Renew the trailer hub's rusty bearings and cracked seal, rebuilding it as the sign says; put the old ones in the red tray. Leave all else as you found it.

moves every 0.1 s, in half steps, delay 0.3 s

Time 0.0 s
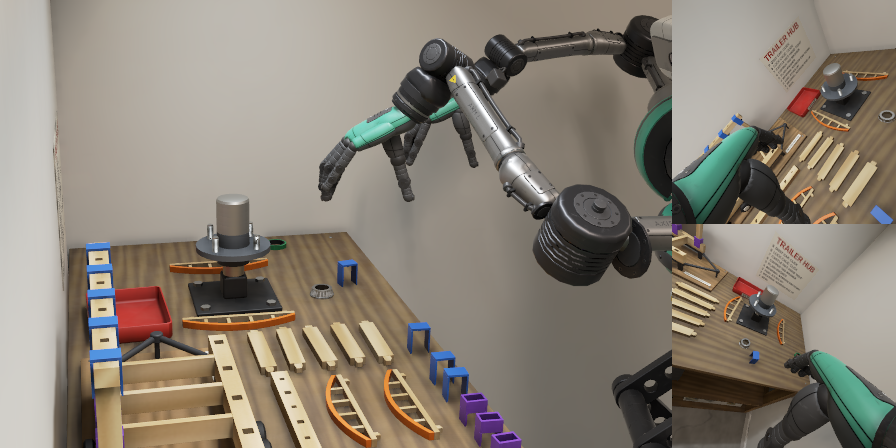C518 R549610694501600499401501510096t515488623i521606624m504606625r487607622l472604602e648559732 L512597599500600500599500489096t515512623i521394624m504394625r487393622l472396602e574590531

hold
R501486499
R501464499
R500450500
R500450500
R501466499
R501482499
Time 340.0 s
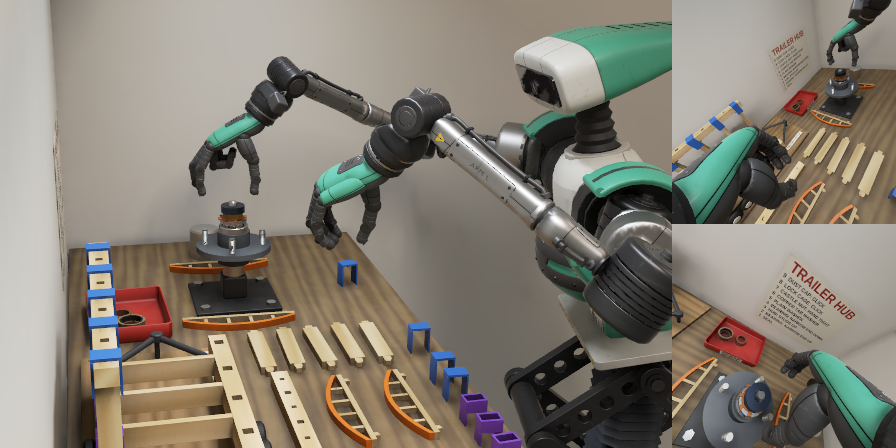C518 R451618671500600500400500491080t515500624i524593625m506596625r490541566l478539560e539601722 L505604571506597525597500475022t515472625i521435626m504435625r487434622l473432609e587599511

R467560581
R470564581499500501500
R471564580
R471564580
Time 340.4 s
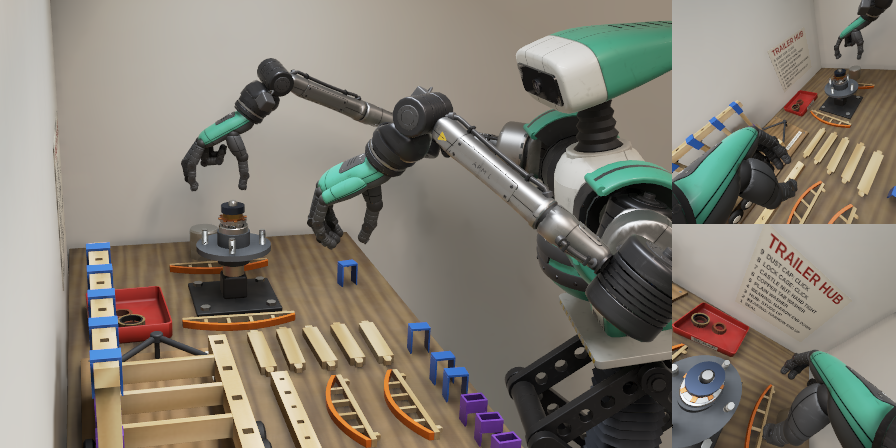C518 R445623689500600500400500490073t515503624i523591625m506591625r490541566l478539560e541603727 L505604571506597525597500475022t515472625i521435626m504435625r487434622l473432609e587599511

R469562576
R473554566
R479544551
R488526533
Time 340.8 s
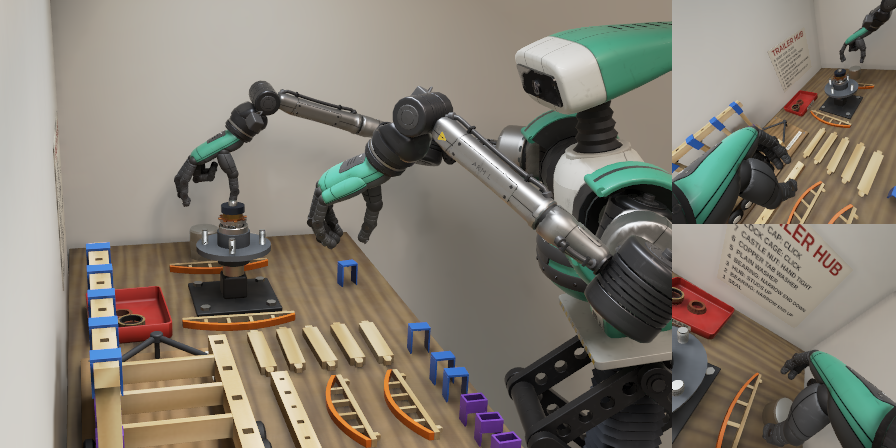C518 R439636706500600500400500490073t515503624i523591625m506590625r490541566l478539560e542608729 L505603571506597525597500475022t515472625i521435626m504435625r487434622l473432609e587599511

R495510514
hold
hold
hold
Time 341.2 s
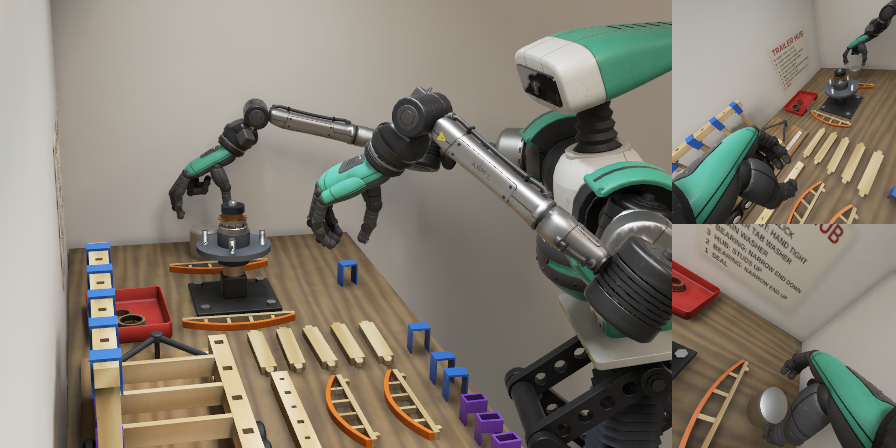C518 R434645716500600500400500490073t515503624i523591625m506590625r490541566l478539560e541610727 L505604571506597525597500475022t515472625i521435626m504435625r487434622l473432609e587599511

hold
R503520503
R503540506
R502552507
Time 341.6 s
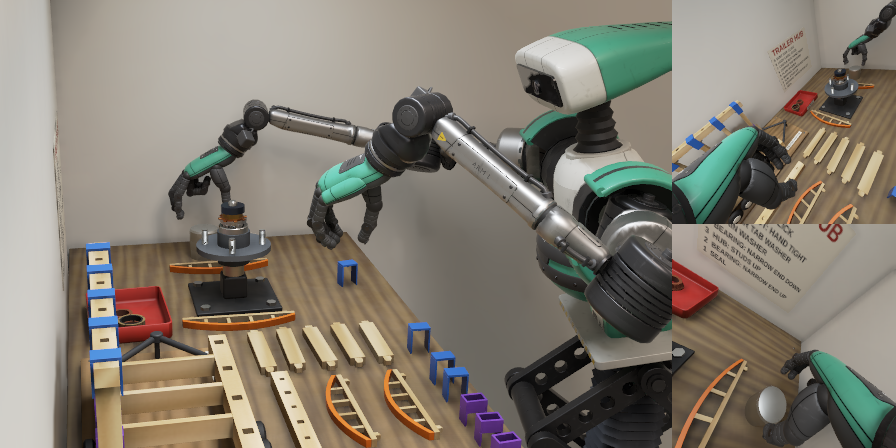C518 R434646717500600500400500490073t515503624i523591625m506590625r490541566l478539560e541610727 L505604571506597525597500475022t515472625i521435626m504435625r487434622l473432609e587599511

R500544506
R502530504
hold
hold
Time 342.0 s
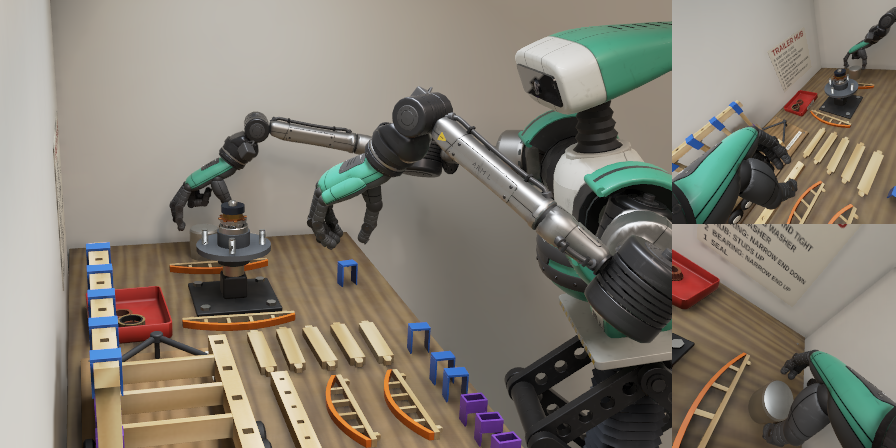C518 R434653718500600500400500490073t515503624i523591625m506590625r490541566l478539560e542613728 L505604571506597525597500475022t515472625i521435626m504435625r487434622l473432609e587599511

hold
Rt500506500i500494500m500495500
hold
Rt500506500i500494500m500495500
Rt500505500i500494500m500495500
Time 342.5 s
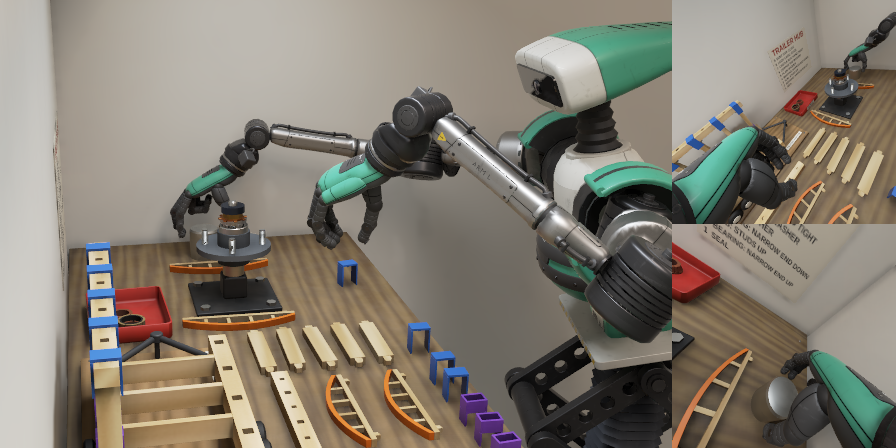C518 R434656718500600500400500490073t515503624i523591625m506590625r490541566l478539560e542615728 L505603571506597525597500475022t515472625i521435626m504435625r487434622l473432609e587599511

Rt500505500i500494500m500495500
Rt500505500i500495500m500495500
Rt500504500i500495500m500495500
Rt500500501i501500500m500500501
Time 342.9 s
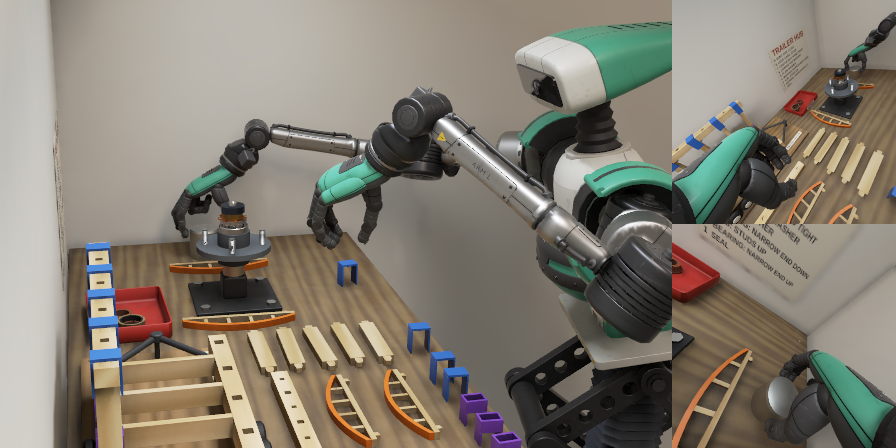C518 R434656718500600500400500490059t515510624i523583625m506584625r490541566l478539560e542615728 L505604571506597525597500475022t515472625i521435626m504435625r487434622l473432609e587599511

Rt500509500i500497500m500497500r500500499l501500499
Rt501519498i499493500m500493499r500500497l501500497
Rt502525495i499488498m500489497
Rr500500497l501500497
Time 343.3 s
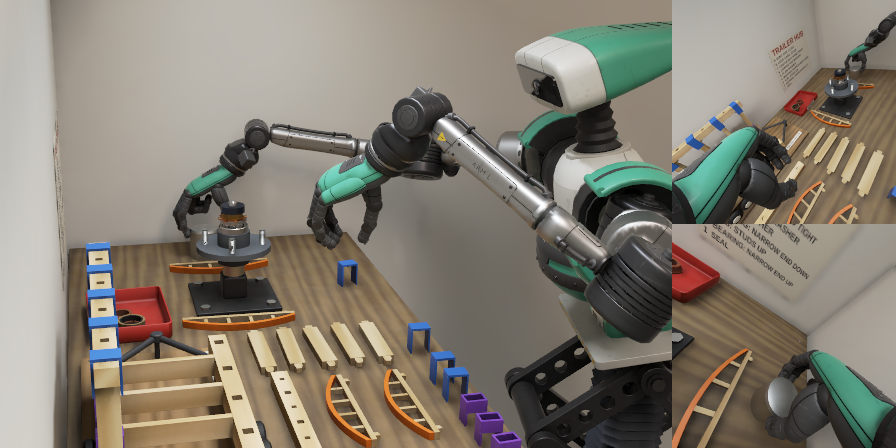C518 R434656718500600500400500490054t515511625i524580625m506581626r490541566l478539560e542615728 L505604571506597525597500475022t515472625i521435626m504435625r487434622l473432609e587599511

R501488499t502524495i499486498m500487497r500500497l501500497
R503468497
R504450490r500500497l500500498e500474503
R508442480500498500500r500500497l500500498
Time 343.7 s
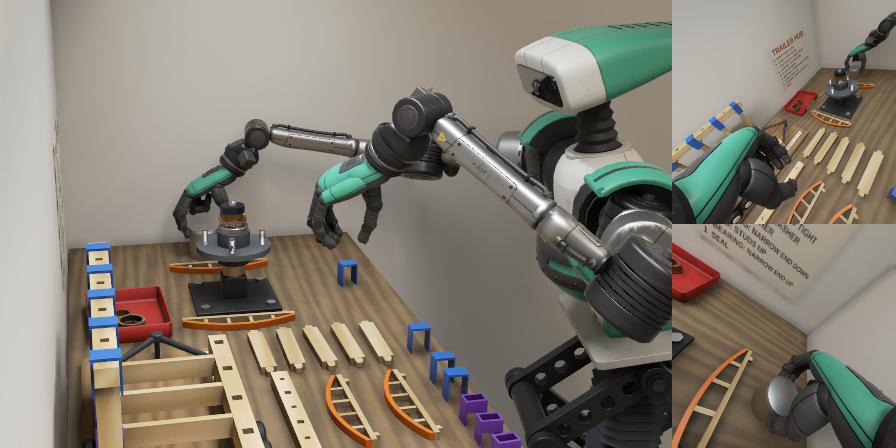C518 R434656718500600500400500490050t515514624i524579625m506580625r490540563l479539556e542615728 L505604571506597525597500475022t515472625i521435626m504435625r487434622l473432609e587599511

R513432466
R520422450500496500500r500501497l500501498
R523410441500494500500
R524406437500494500500
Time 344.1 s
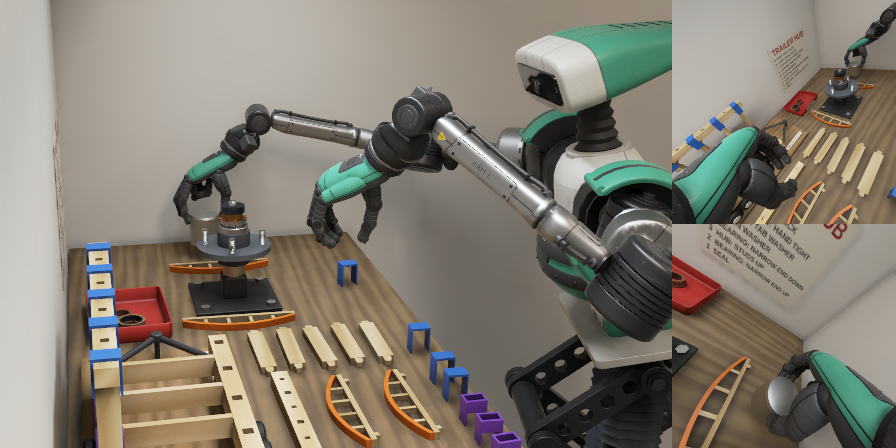C518 R435646715500600500401500490050t515514624i524579625m506580625r490540559l479539554e542611729 L505603571506597525597500475022t515472625i521435626m504435625r487434622l473432609e587599511

R525408436500494500500
R527408434r500501499l500501499
R527410434499496499500e491456480
R527414431499494499500
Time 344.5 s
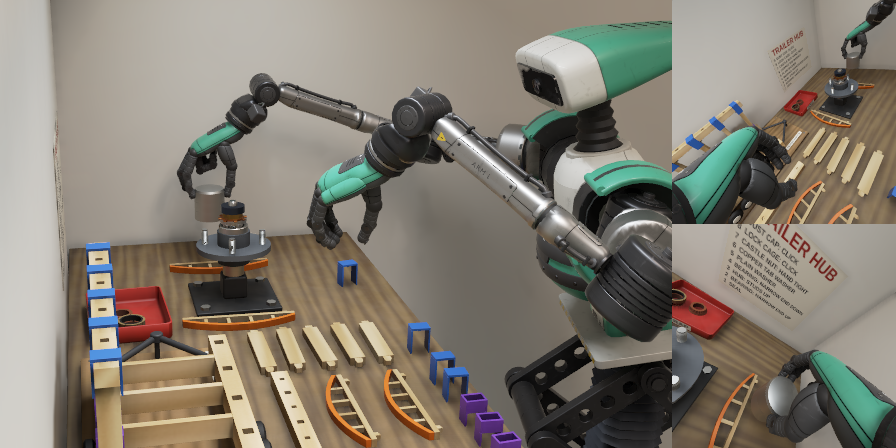C518 R440629704499600500401499487050t515514624i524579625m506580625r490541557l479540552e542606729 L505604571506597525597500475022t515472625i521435626m504435625r487434622l473432609e587599511

R529428423501494499500r499501499l500501500
R533450410500494500500
R537472400500494500500
R538492399
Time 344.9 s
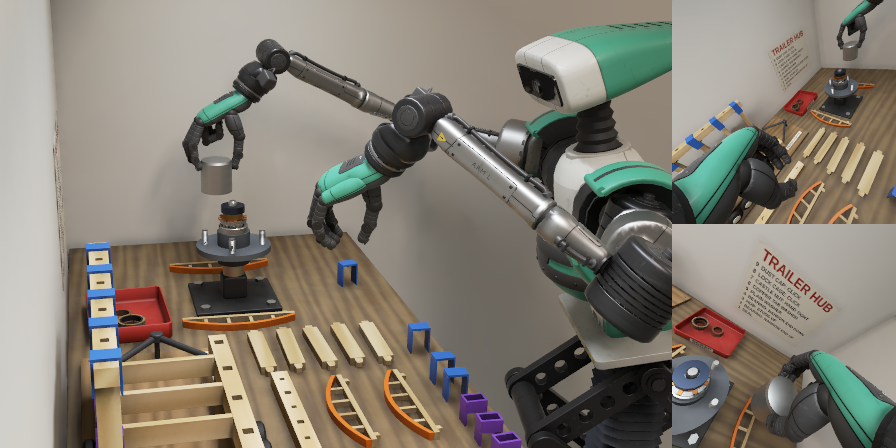C518 R445612691500600500401500483050t515514624i524579625m506580625r490542556l478541551e541598726 L505604571506597525597500475022t515472625i521435626m504435625r487434622l473432609e587599511

R534500409500496500500
R526504426500494500500e492496482
R517502453
R509498479
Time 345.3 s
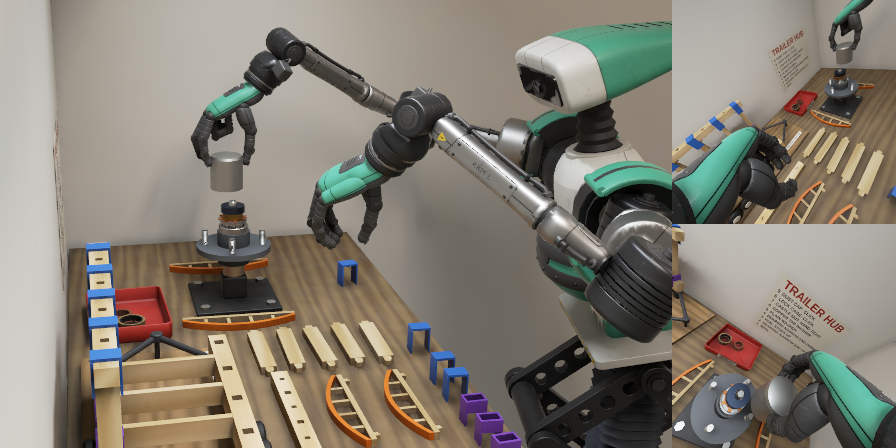C518 R452607671499600500402499480050t515514624i524579625m506580625r490543556l478542551e539596721 L505604571506597525597500475022t515472625i521435626m504435625r487434622l473432609e587599511

hold
R501498501499500499500
hold
R500500500
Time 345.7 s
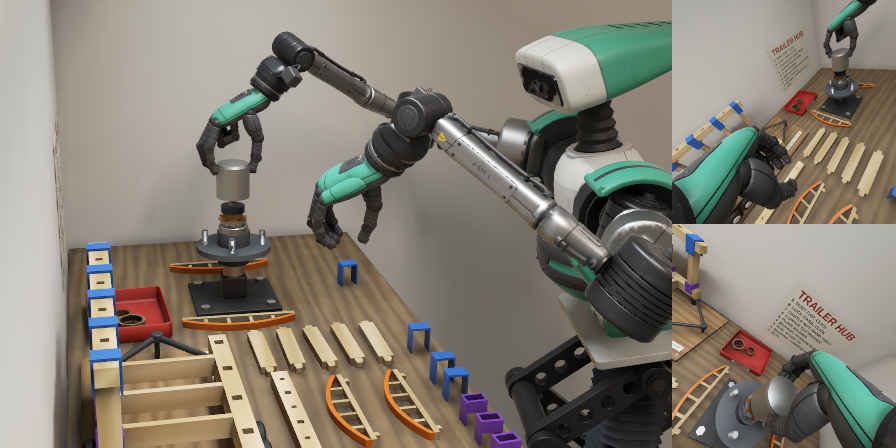C518 R455607663499600500402499478050t515514624i524579625m506580625r490543556l478542551e538595718 L505604571506597525597500475022t515472625i521435626m504435625r487434622l473432609e587599511

hold
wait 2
R499520501
R499542501
R499552501
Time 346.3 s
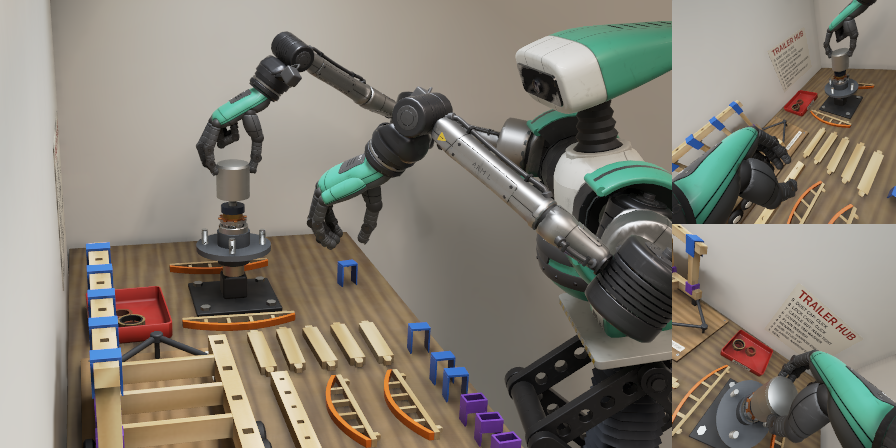C518 R455607663500600500402500478050t515514624i524579625m506580625r490543556l478542551e538595718 L505604571506597525597500475022t515472625i521435626m504435625r487434622l473432609e587599511

R500542500
R500536500
R500534500
R501534501
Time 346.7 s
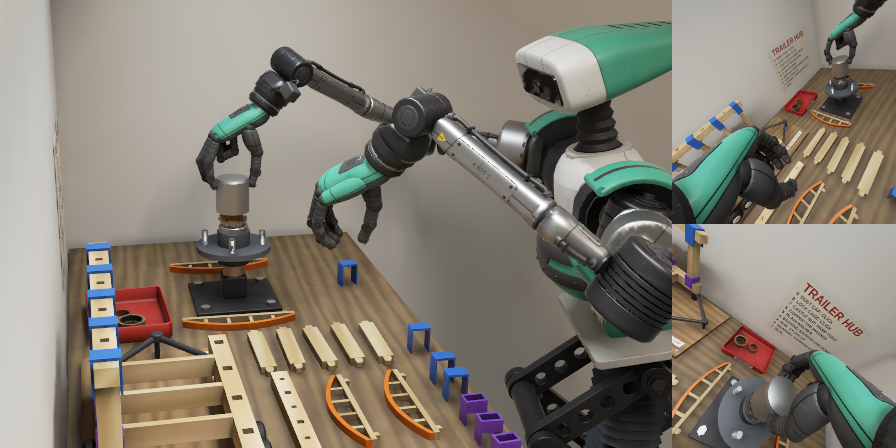C518 R455615663500600499403500478050t515514624i524579625m506580625r489543556l478542551e538599720 L505604571506597525597500475022t515472625i521435626m504435625r487434622l473432609e587599511

R500530500
R500520500
hold
hold
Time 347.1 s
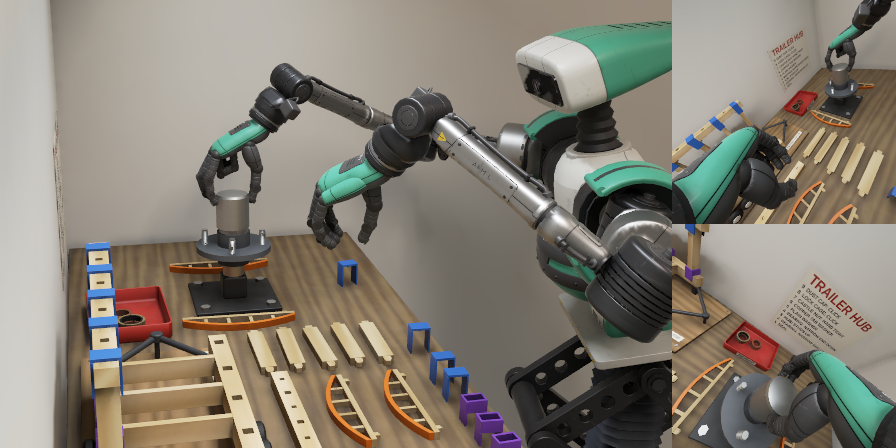C518 R455622663500600499403500478050t516514624i524579625m506580625r489543556l478542551e539603722 L505604571506597525597500475022t515472625i521435626m504435625r487434622l473432609e587599511

hold
R499500501
hold
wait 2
R500500500
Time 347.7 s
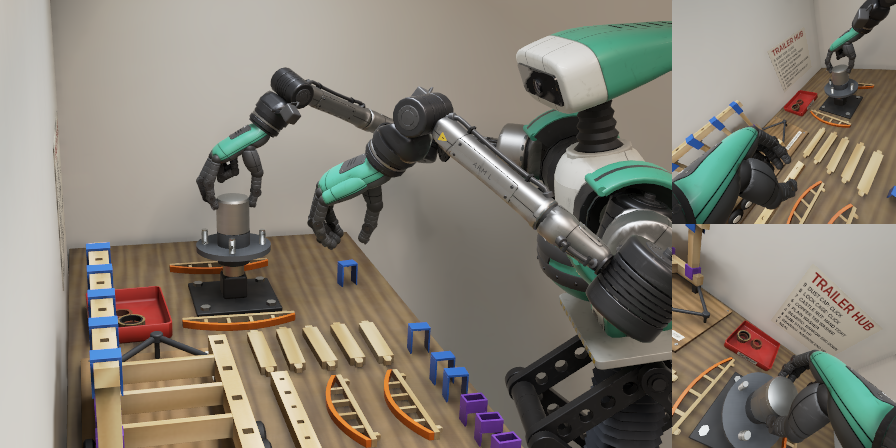C518 R455623663500600499403499478050t516514624i524579625m506579625r489543556l478542551e539604722 L505604571506597525597500475022t515472625i521435626m504435625r487434622l473432609e587599511

hold
Rt502525495i497487498
hold
hold
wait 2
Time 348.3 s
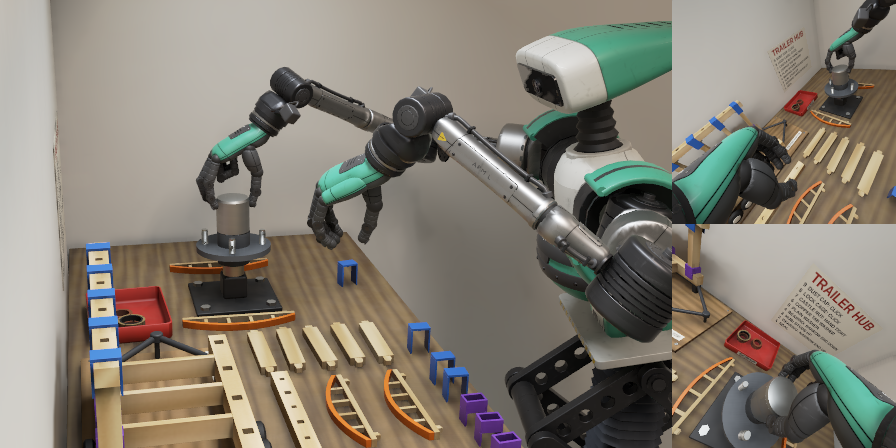C518 R455623662500600499403500478050t516514624i524579625m506579625r489543556l478542551e539604722 L505604571506597525597500475022t515472625i521435626m504435625r487434622l473432609e587599511

hold
Rt501520497i499489499m501491498
R500502503t500508500i500496500m500496500
R500506503t500499500i500501500m500501500
Rt500499500
R500506503t500499500i499502500m500502500
Rt500498500i499502500m500502500
Rt500495500i500505500m500505500r500500501l500500501
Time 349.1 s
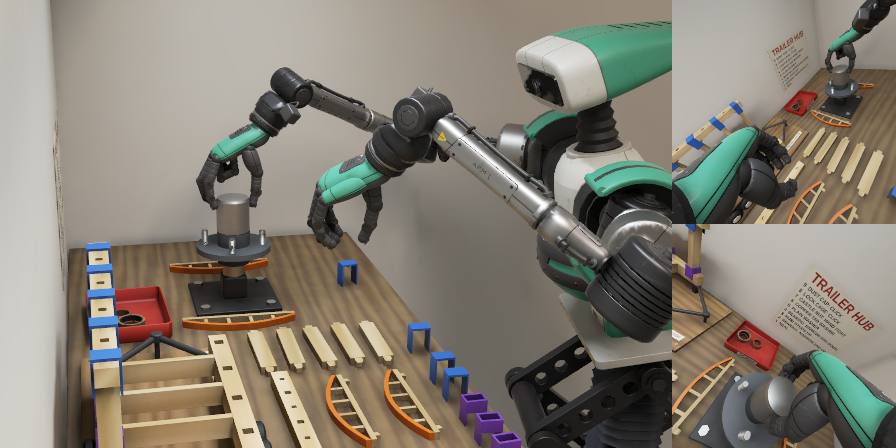C518 R455623662500600499403499478052t516513625i524580625m506580625r489543556l478542551e539604722 L505604571506597525597500475022t515472625i521435626m504435625r487434622l473432609e587599511

Rt499494500i500507500m500505500r500500503l501498503
Rt499496500i501504500m500504500r500499503l501497504
Rr500498506l500499504
Rr500499504l500500502
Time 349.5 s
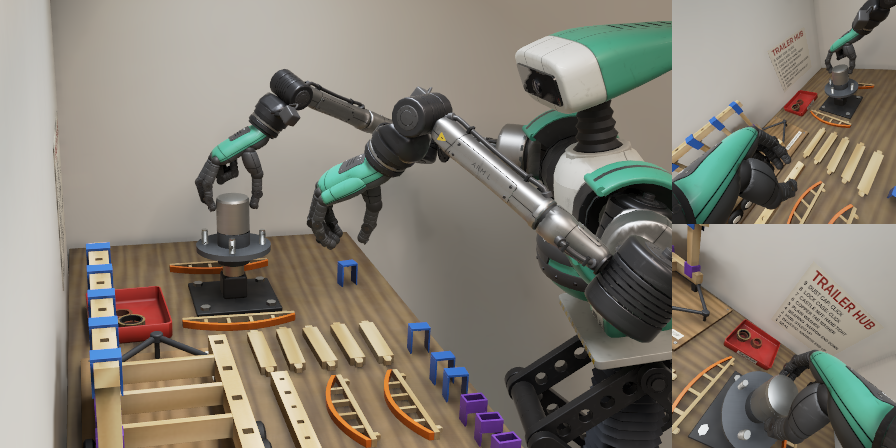C518 R455624663500600499403500478061t516509625i523584625m506584625r490542556l478542551e539604722 L505604571506597525597500475022t515472625i521435626m504435625r487434622l473432609e587599511

Rr500500504l500500502
R500498500r500500502l501500502
R500486500r500500502
R500472500r500500502l501500502
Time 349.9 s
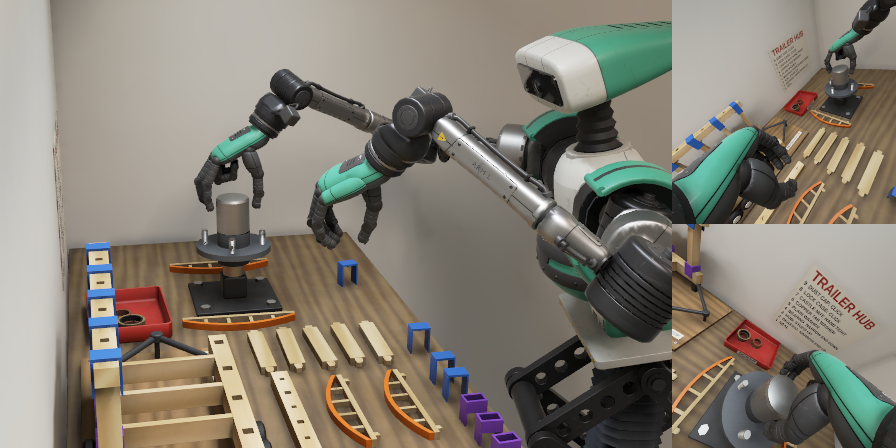C518 R455624663500600499403500478066t515506625i524587625m506587625r490541562l478540556e539604722 L505604571506597525597500475022t515472625i521435626m504435625r487434622l473432609e587599511

R501462499
R501466499
R503478500r500499501l500499501
R503490500
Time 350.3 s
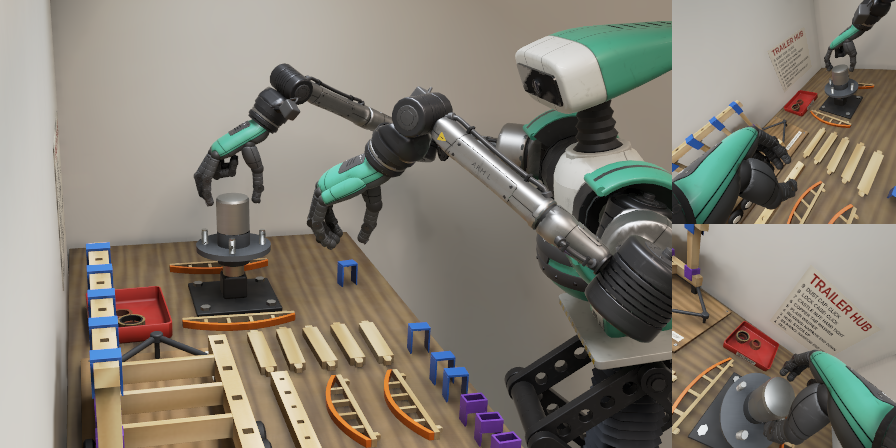C518 R455620663500600499403500478066t515506625i524587625m506587625r490541565l479540558e539603722 L505604571506597525597500475022t515472625i521435626m504435625r487434622l473432609e587599511

hold
hold
Rt500502500i500498500m500498500
Rt500507500i500492500m500492500
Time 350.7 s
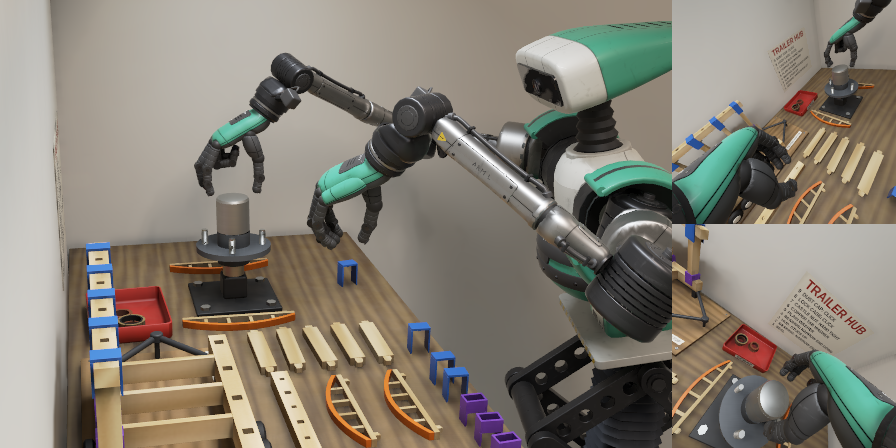C518 R455616663500600499402500478066t515506625i524587625m506587625r490540566l478539559e538601721 L505604571506597525597500475022t515472625i521435626m504435625r487434622l473432609e587599511

Rt500511500i500488500m500488500
R500500500t500511500i500488500m500488500
Rt500510500i500495500m500495500
Rt500503500i500495500m500496500
Rt500503500
